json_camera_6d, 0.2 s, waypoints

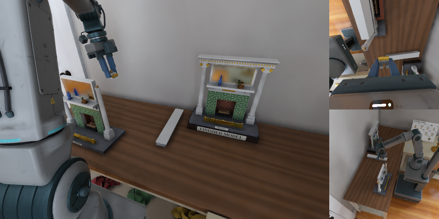R -215 -145 634, 21 88 43, 41 -48 78, 27. Base. Camera 525, -2 -85 -52
{"arm": {"position": [-0.215, -0.145, 0.634], "rotation": [-0.889, -0.009, 0.458, 0.405, -0.481, 0.778], "gripper": 0.027}, "base": [0.000, 0.000, 0.000]}

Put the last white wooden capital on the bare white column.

{"arm": {"position": [-0.229, -0.147, 0.641], "rotation": [-0.890, -0.010, 0.456, 0.404, -0.483, 0.777], "gripper": 0.017}, "base": [0.000, 0.000, 0.000]}
